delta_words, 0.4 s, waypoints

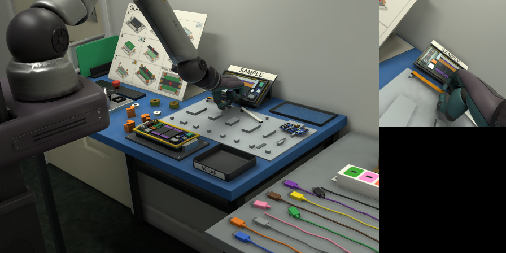R 71 609 1440, 16 97 21, 70 -26 67, 0, tips 18 36 106, 18 57 108, 7 43 68, -10 40 61, -21 41 54. Base. Camera 617, -3 42 91, 100 8 0

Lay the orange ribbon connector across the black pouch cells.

R left 16 up 36 near 24 tipnear 3 tipleft 3 open 1t500504499i500495498m500501496r500501497l500501497
